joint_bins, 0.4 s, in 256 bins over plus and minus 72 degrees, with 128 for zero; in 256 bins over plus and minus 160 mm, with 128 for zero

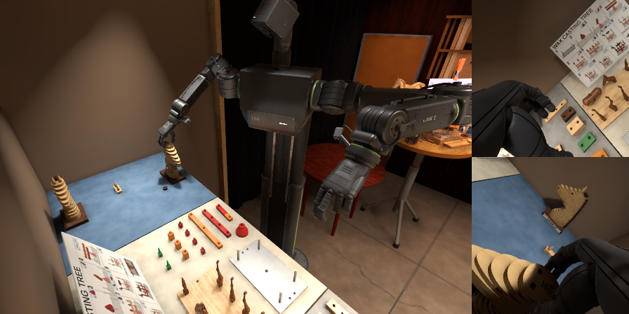R joints 80 142 -121 123 55 -18 18, 150 -551 212, -2 -9 -100, 94 -34 1, 38, tips 13 13 105, 20 65 105, 6 63 105, -8 36 47, -19 35 43. L joints 124 75 -118 113 90 -56 17, 502 300 421, 0 0 -100, -92 39 0, 53, tips 12 -7 105, 20 -72 105, 5 -72 105, -8 -33 55, -18 -33 50. Torso joints 928. Base. Camera 947 326 789, -74 -44 -51, -50 87 -2

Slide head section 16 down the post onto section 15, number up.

128 128 128 128 128 128 128 144 128 121 128 128 133 128 128 133 129 128 128 128 128 128 128 128 128 128 128 128 128 128 166 128 128 128 128 128 128 128 128 128 128 128 128 128 128 128 128 128 128 128
